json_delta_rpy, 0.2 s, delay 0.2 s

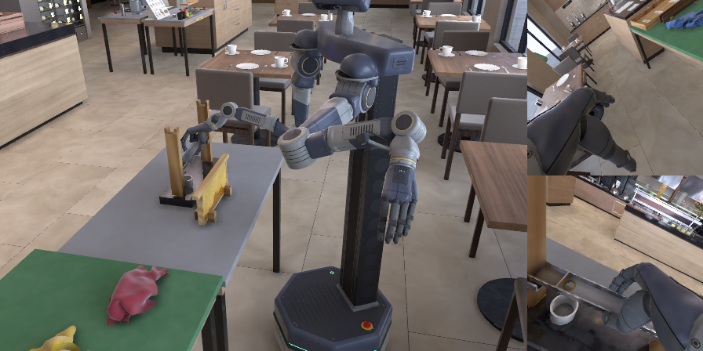R 532 -358 157, 32 14 -94, 85 -47 23, 35, tips 16 21 124, 24 71 125, 6 71 125, -10 43 56, -22 42 51. L 216 659 361, 14 3 -99, -49 -86 -10, 96, tips 15 12 123, 21 -106 124, 4 -106 125, -13 -107 122, -28 -104 102. Base. Camera 732 1456 963, -24 -85 -46, -96 28 -1

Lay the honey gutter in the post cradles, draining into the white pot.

{"right": {"position": {"x": -0.3, "y": 0.7, "z": -2.3}, "rotation": {"roll": 2.0, "pitch": 3.1, "yaw": -0.4}, "grip": 0.21}}
